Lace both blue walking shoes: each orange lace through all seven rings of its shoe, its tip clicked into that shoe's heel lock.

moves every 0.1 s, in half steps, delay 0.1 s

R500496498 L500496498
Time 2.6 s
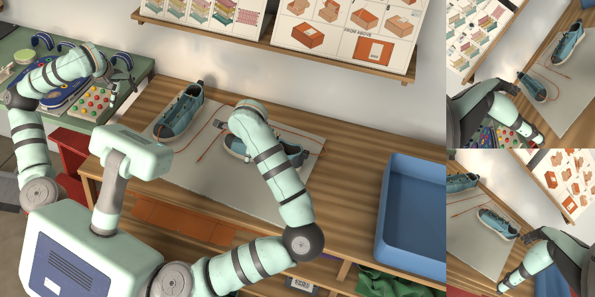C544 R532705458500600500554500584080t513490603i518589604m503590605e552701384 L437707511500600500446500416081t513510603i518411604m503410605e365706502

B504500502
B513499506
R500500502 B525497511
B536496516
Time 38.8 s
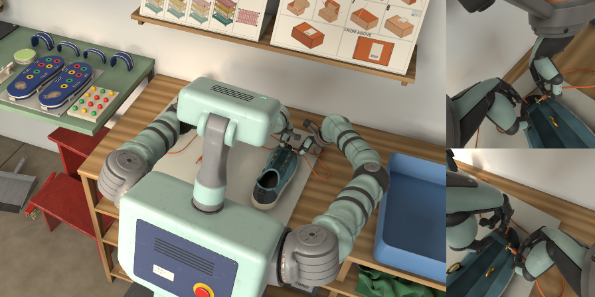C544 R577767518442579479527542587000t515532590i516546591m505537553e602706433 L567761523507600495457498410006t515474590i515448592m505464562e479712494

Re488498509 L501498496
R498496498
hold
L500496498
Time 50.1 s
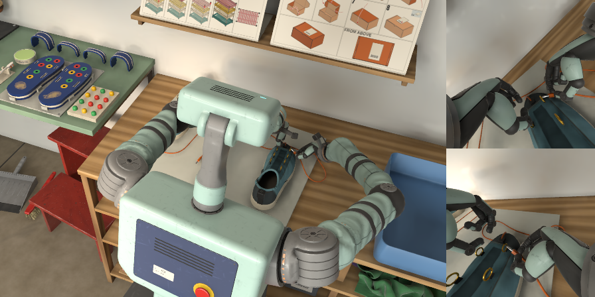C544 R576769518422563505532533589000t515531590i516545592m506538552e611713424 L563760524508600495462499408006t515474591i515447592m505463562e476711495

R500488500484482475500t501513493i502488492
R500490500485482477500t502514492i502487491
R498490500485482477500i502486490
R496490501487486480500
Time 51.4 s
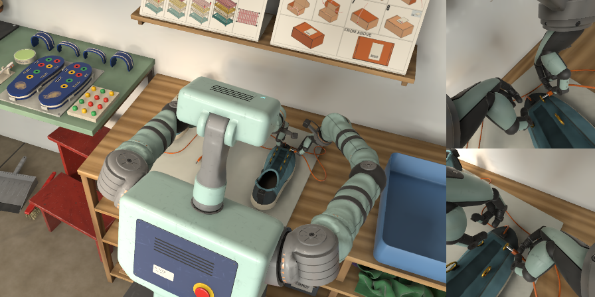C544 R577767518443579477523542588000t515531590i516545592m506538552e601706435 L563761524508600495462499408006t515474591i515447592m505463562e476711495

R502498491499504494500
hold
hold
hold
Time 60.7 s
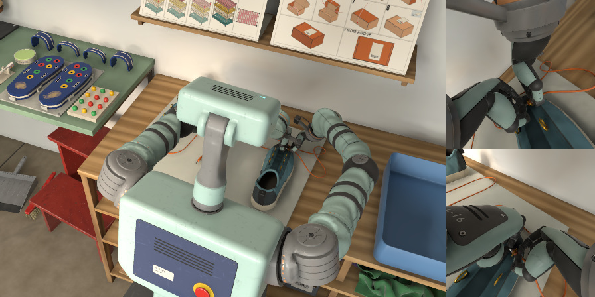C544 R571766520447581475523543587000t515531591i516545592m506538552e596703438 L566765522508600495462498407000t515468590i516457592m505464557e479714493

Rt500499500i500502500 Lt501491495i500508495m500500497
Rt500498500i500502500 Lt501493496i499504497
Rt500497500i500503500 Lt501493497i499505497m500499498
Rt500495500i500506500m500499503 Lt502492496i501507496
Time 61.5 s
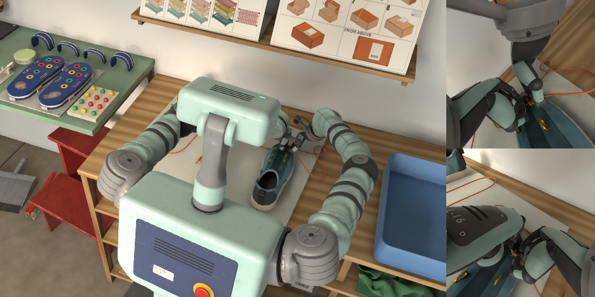C544 R571766520447581475523543587006t515526590i515552592m506537557e596703438 L566765522508600495462498407000t513466590i516459591m505462553e479714493

Rm500499504 L498496498502500500500t503487492i502511492
R499496496502500502500 L496496499504500501500t503491495i502508495m500499498
R501496496 L492494500507502503500t502497498i501503498
R503494495501500504500 L490492500509502504500t501499499i500501499m500500499
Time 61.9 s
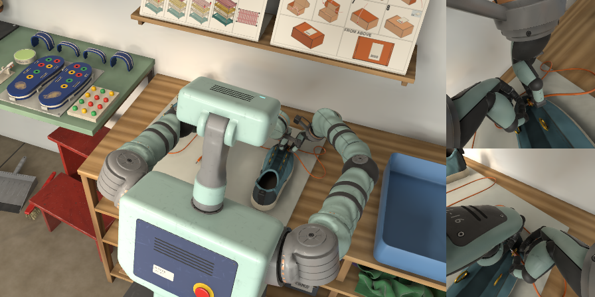C544 R571766520446581475523542588005t515527591i515552592m506536562e597704438 L566765523508600497462500407000t513466590i516459591m505462552e479714493

R505492497502500510500 L490490500512502506500i500500499m500501503
R509492496505500511500 L490490500514504507500t501499499m500501504
R515490495507500513500 L490490500514504509500m500501504
R517488494507500515500 L492488500512502510500
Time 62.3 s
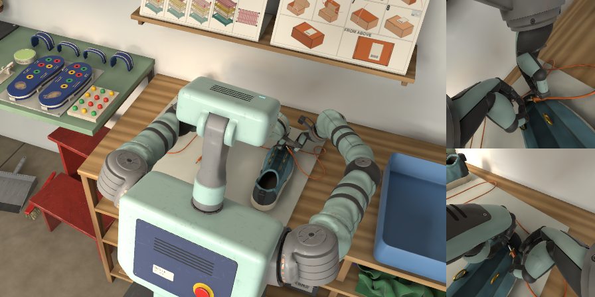C544 R573765520442578477520542589005t515527591i515552592m506536562e598705436 L564764523503600505460506408000t514467590i516457591m505463554e478713494

R515490493505500511500 L494490499510502508500m500500502
R513492493504500507500 L496494499508502506500
R507494494501500506500
L498496498502500502500m500500501
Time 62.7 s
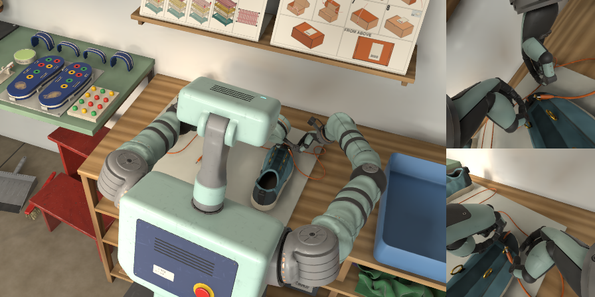C544 R576764519435574480517540590005t515527591i515552592m506536562e601707434 L563762524498599513458511410000t514467590i516457591m505463556e479712493

hold
hold
hold
R497500495508510508500 Li501500500
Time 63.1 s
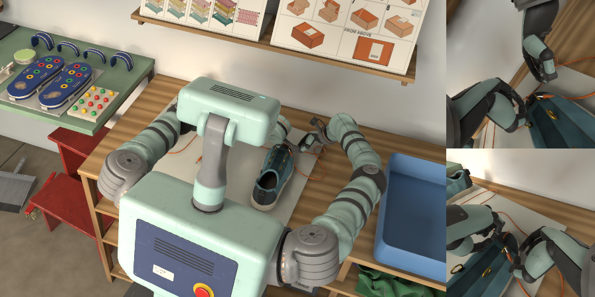C544 R577764519434572480516540590005t515527591i515552592m506536562e601708434 L563762524497599514458511410000t514467590i516457591m505463557e479712493

R498506492515518519500 L498496498498500498500t501503500i500496501m500500502
R500506492516522525500 L498492498490498494500t500506500i499491501m500501503e497494503
R498506492516522525500 L496490501481494488500t500507501i499490501m500500505
R496508493516520525500 L494490501477494487500i499493500
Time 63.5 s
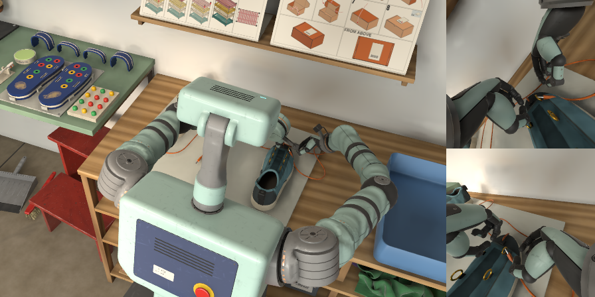C544 R576765519423564496523534591005t515527591i515552592m506536562e608711428 L563761524500600509459508409000t515470590i516452592m505464559e478711494

R496508493516520525500 L494490501477494487500i499497500
R496508491515522523500 L496492501486496491500t500501500
R496506491515522523500 Li499501500
R496506493516520525500 Li500501500
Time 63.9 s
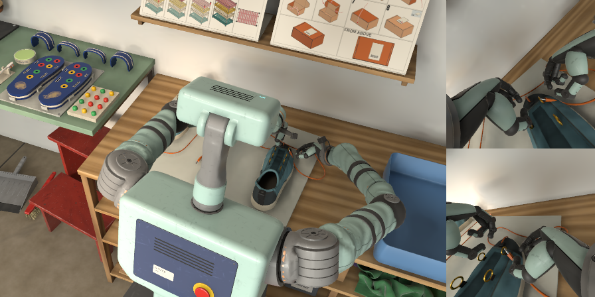C544 R576767518414548516532528590005t515527591i515552592m506536562e613719419 L562760524507600495463499407006t514474591i515447592m505463562e475711495

R496508493515518523500 Lt500499500
R495504495509512514500
hold
hold
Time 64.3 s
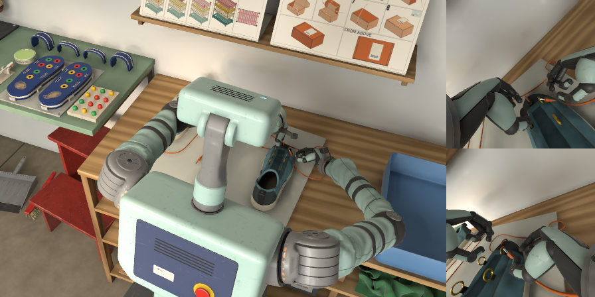C544 R576768518411534530539525589005t515527591i515552592m506536562e614728413 L562760524507600496463499407005t514473591i515448592m505463562e475711495

hold
hold
R492498502
R485502505500502498500
R483502506
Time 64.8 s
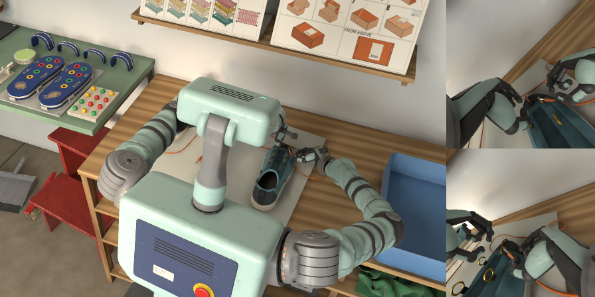C544 R575768518411534529539525589005t515527591i515552592m506536562e613729414 L562760524507600496463499407005t514473591i515448592m505463562e475711495

R484502504498500498500
R486500503
R490498500
R494498499
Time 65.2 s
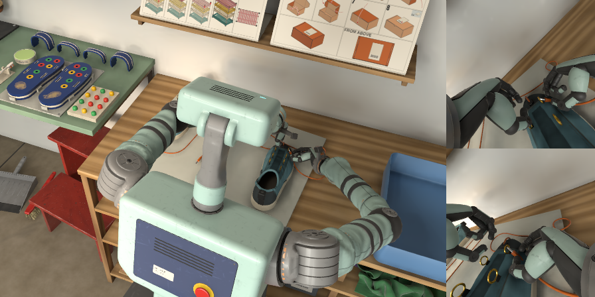C544 R572770520411535530540525588005t515527591i515552592m506536562e612728416 L562760524507600496463499407005t514473591i515448592m505463562e475711495

hold
Rt499499500
Rt499502500i500497500
Rt499504500i500495500
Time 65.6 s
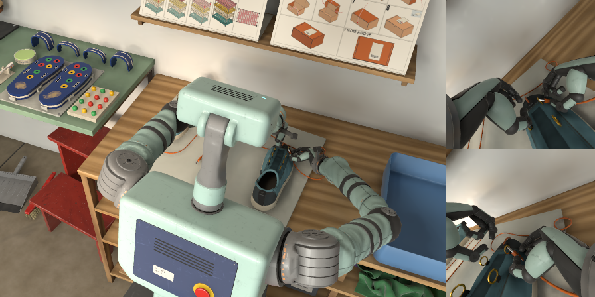C544 R571770520411535530540525588005t515527591i515552592m506536562e612728416 L562760524507600496463499407005t514473591i515448592m505463562e475711495

hold
Rt500504500i501495500
Rt500503500i501495500
Rt500503500i501495500
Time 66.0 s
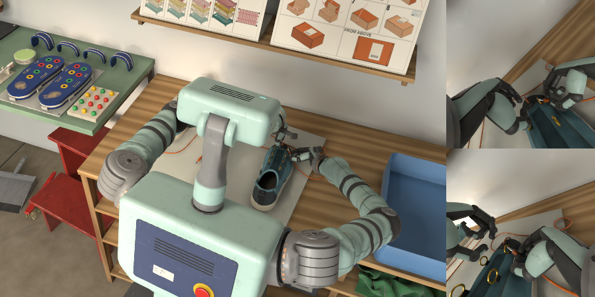C544 R571770520411535530540525588000t515530591i515547592m506536562e612728416 L562760524507600496463499407005t514473591i515448592m505463562e475711495

Rt500500499i500498499
Rt500503497i500496497m500500499
Rt501507495i501494494m500500497
R497496497
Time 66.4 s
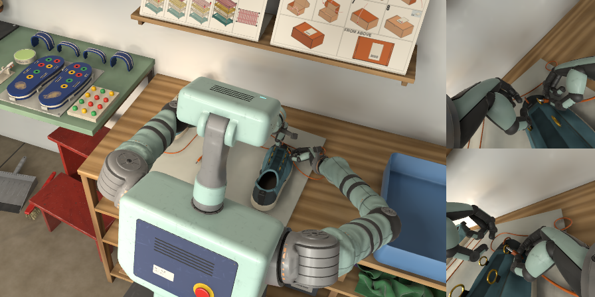C544 R571770520411535530540525588000t515530591i516546592m506536562e612728416 L562760524507600496463499407005t514473591i515448592m505463562e475711495

Rt501507497i502493496m500500497
Rt500504499i501495498m500500497
Rt500503499i500496498
Rm500500497
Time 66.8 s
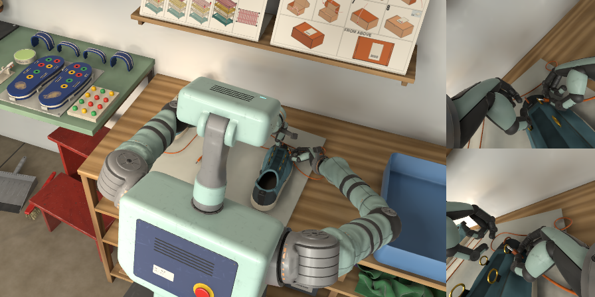C544 R571770520411536530540525588000t515531590i517546592m506536558e612728416 L562760524507600496463499407005t514473591i515448592m505463562e475711495

R498496498
Rm500501498
hold
hold
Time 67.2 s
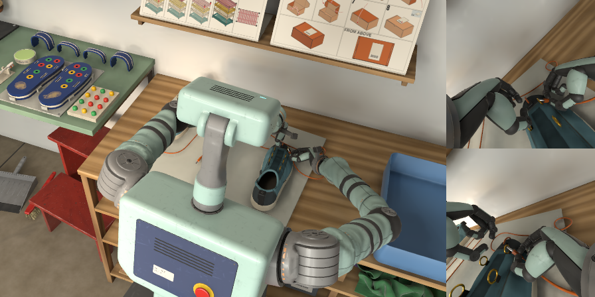C544 R571770520411535530540525588000t515531590i516546592m506537555e612728416 L562760524507600496463499407005t514473591i515448592m505463562e475711495

hold
R501496496t501505498i501495498 L497496497
R507496494500498498500t501507497i502493496
R509494494493492489500m500500499e499476515
R509492496487486480500t501508496i501492495 L499498496500498500500
R509490496484484475500t500508496
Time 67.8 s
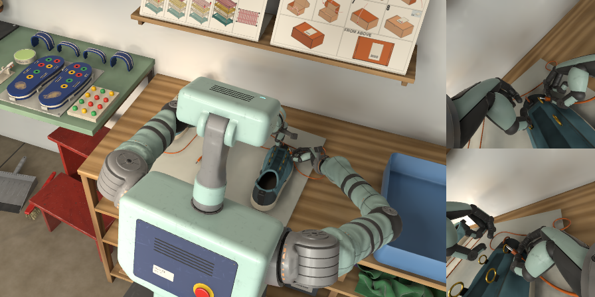C544 R573770519412539526538526589000t515531591i518545592m506537554e613725417 L562760524507600496463499407005t514473591i515448592m505463562e475711495

R505490497484482475500t501509496m500501499
R504488499484482475500t501510495i502490494
R503488497484482475500t501512494i502489493
R503488497484482475500t502512493i503488492
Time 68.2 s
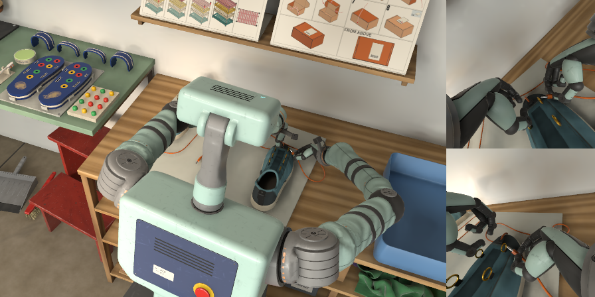C544 R575769518418557509531530590000t515531591i516545592m506538553e611715422 L562761524507600496464498407005t514473591i515448592m505463562e476711495

R502490500484482475500
R500490500484482475500t502513492i503487491
R498490500484482475500t502514492
R498488500484484475500i503486490
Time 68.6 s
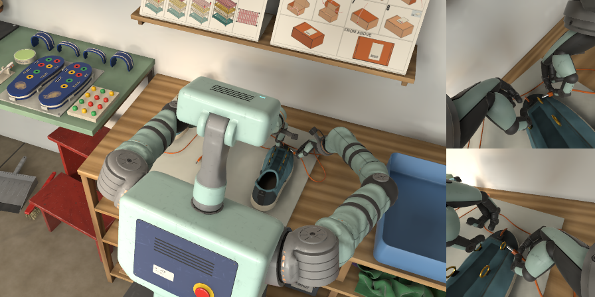C544 R576768518430571491525536590000t515531591i516545592m506538553e607709429 L562761524507600496464499407005t514473591i515448592m505463562e476711495

R498488498485484477500t502516490i504485489
R498492498491490486500
hold
R499496496500500498500
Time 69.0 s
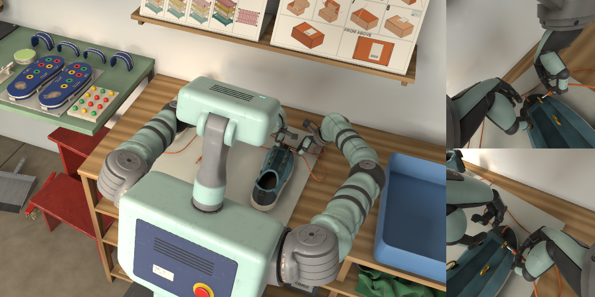C544 R576767518443579476521542588000t515531591i516545592m506538553e600705435 L562761524507600496464499407005t514473591i515448592m505463562e476711495

hold
hold
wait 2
R493496497 L502498498
R489496498 L503498495
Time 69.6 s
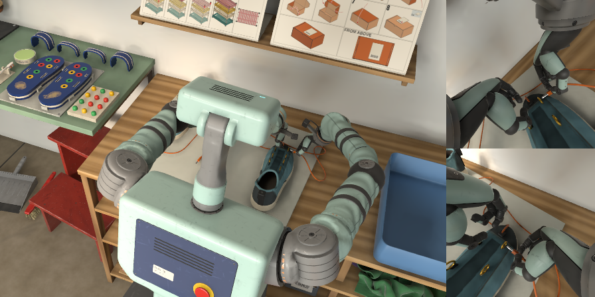C544 R576767518444579476521542588000t515531591i516545592m506538553e600705435 L562761524507600496464499407005t514473591i515448592m505463562e476711495

R487496499502500498500 L503498495
R486494501 L503500497
R486492501500500500500 L503500497500502498500
R490494500
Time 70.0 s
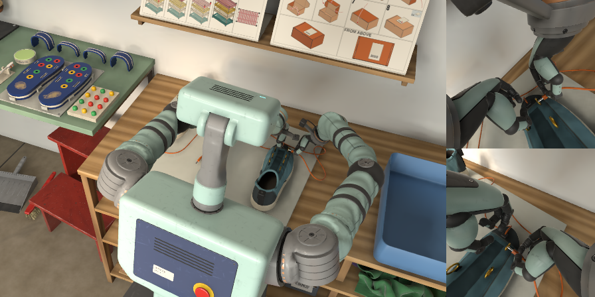C544 R574767518445580476522542588000t515531591i516545592m506538553e599704436 L564761523507600496464498407005t514473591i515448592m505463562e477711494

R494496499 L501498496
hold
hold
hold
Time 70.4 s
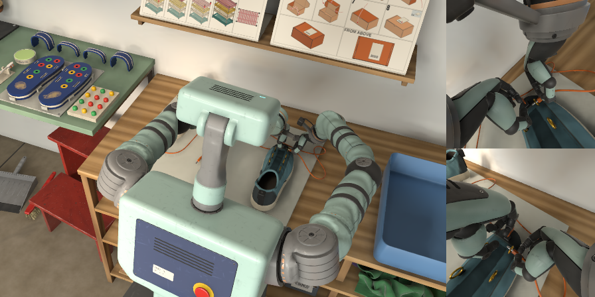C544 R573767519444579476522542588000t515531591i516545592m506538553e598705436 L564761523508600495463498407005t514473591i515448592m505463562e477712494

hold
R497496497
L500498498
R497494497500500498500 L500500498
R495494497 L501502496
R491494498500500498500 L503504495
R491494498 L503506495
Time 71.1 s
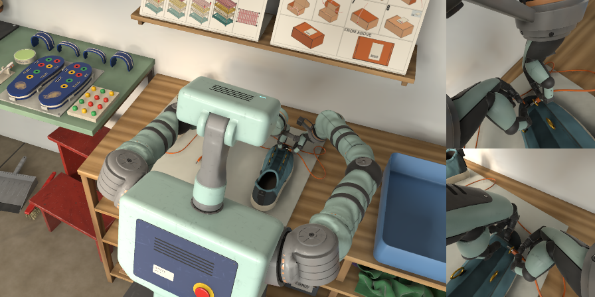C544 R573767519445580476522542588000t515531591i516545592m506538553e598704437 L565762523508600495463498407005t514473591i515448592m505463562e477712494

R492494500 L503508495
R492496500e488498509 L503506495
Re491498506 L501504496
L501502496
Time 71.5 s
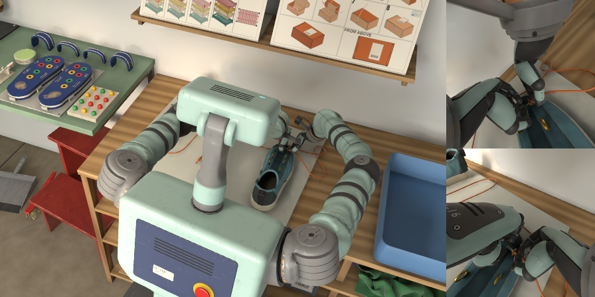C544 R571766519445580475522542588000t515531591i516545592m506538553e597703437 L566764522508600495463498407005t514473591i515448592m505463562e479713493

hold
hold
L498496498
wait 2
L498496498
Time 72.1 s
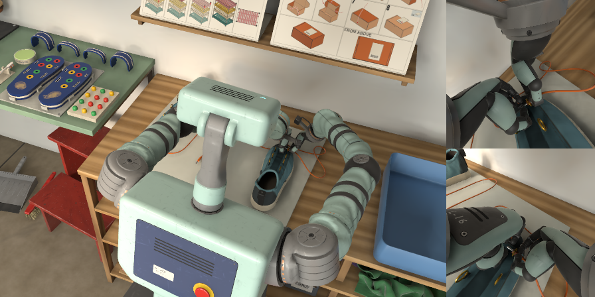C544 R571766520445580475522542588000t515531591i516545592m506538553e597703437 L566765522508600495463498407005t514473591i515448592m505463562e479714493

Lt500496500i500505500
L498496498
Li500505500
Lt500497500i500505500
Lt500497500i500505500
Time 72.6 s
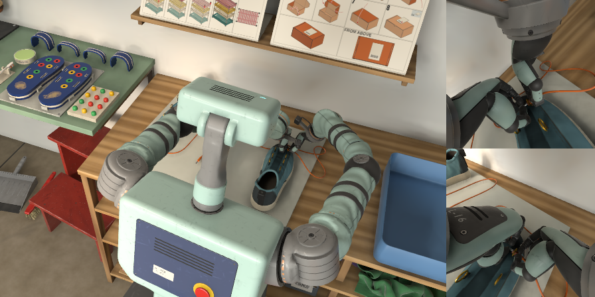C544 R571766520445580475522542588000t515531591i516545592m506538553e597703437 L566765522508600495463498407000t514470591i515453592m505463562e479714493

Lt500497500i500505500
Lt500501499i500501499
Lt501498498i501503498m500500499
Lt501497498m500500498
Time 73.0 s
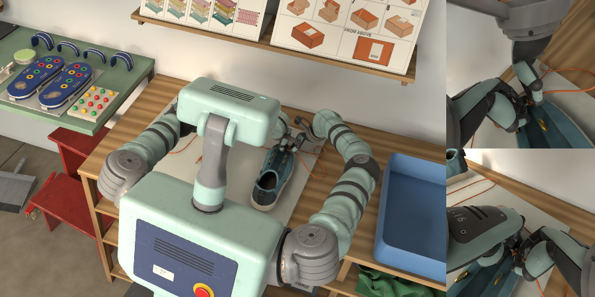C544 R571766519445580475522542588000t515531591i516545592m506538553e597703437 L566765522508600495463498407000t514468590i516456592m505463562e479714493

Li501504498m500500497
Lt500496498
Lt500495498i500505498m500500497
Li500505497
Lt500497498i500503498m500500497
Li501503498
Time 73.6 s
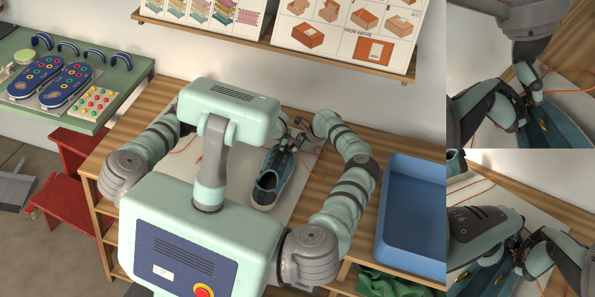C544 R571766519445580475522542588000t515531591i516545592m506538553e597703437 L566765522508600495463498407000t515468590i516457592m505463558e479714493

Lm500500497
Lt501496499i501504498
Lt501494497i501506496
Lt501493497i501507496m500499499
Lm500499499
hold
Lt501493496m500500499
hold
Rt501515491i504484488
hold
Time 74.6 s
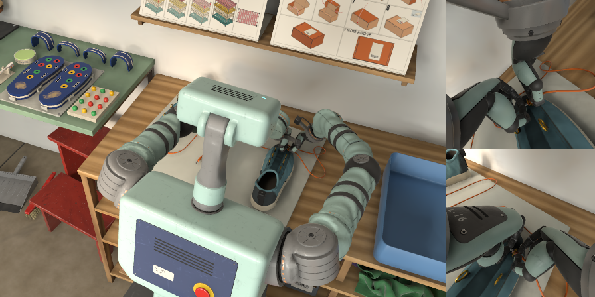C544 R571766519445580475522542588000t515531591i516545592m506538553e597703437 L566765522508600495463498407000t515468590i516457592m505462553e479714493

Rt501513493i503487491
Rt500505498i501495497
Rt500499500i500501500
hold
Rt501498500i500502500
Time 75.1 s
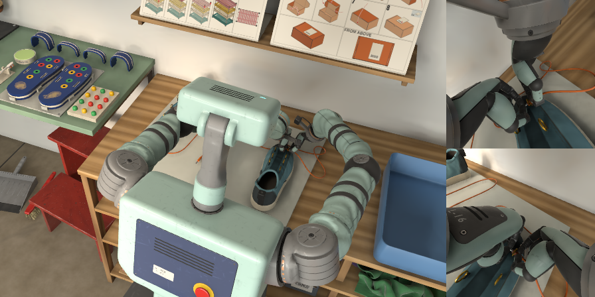C544 R571766520445580475522542588000t515531591i516546592m506538553e597703437 L566765522508600495463498407000t515468590i516457592m505462553e479714493

Rt501497500i500503500
Rt500495500i499506500m500500501
Rt499497500m500499504
Rm500498506
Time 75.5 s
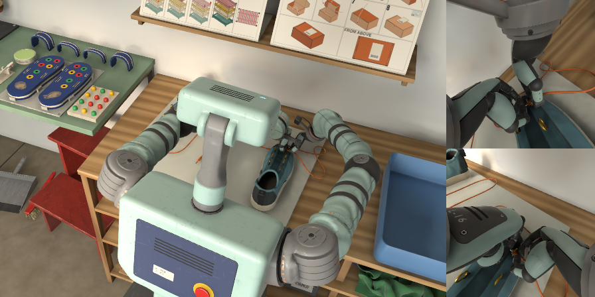C544 R571766520445580475522542588003t515528591i515549592m506538553e597703437 L566765522508600495463498407000t515468590i516457592m505462553e479714493

Rm500499506
Ri500500499m500500505
hold
Rm500500502
